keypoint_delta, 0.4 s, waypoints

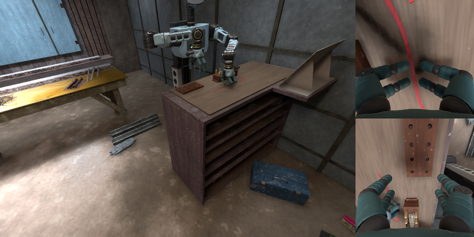R 108 375 1135, 0 100 0, -55 0 84, 89, tips 18 -53 131, 19 53 131, -19 53 131, -19 -53 131. L 332 511 1118, 8 100 4, 40 0 -92, 16, tips 19 16 109, 19 -16 109, -19 -16 109, -19 16 109. Base. Camera 1403, -5 57 82, 100 8 0

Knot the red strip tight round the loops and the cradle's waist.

R500500500502500496497500504t500500500i500500500m500500500r500500500 L500509500498500503502500495t500498500i500503500m500502500r500498500 B500500500
